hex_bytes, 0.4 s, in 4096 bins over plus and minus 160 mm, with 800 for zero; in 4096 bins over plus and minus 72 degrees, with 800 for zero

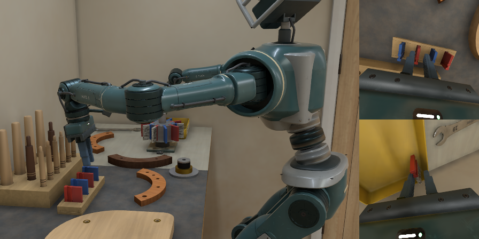R -87 467 1887, -35 91 24, -93 -37 4, 23. L -264 423 1154, 17 99 -2, -11 0 -99, 21. Base. Camera 1271, 0 25 97, 100 -1 0

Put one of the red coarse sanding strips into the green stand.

8337EB6B684281C83BC8279E806A2C800800800CE3800800800
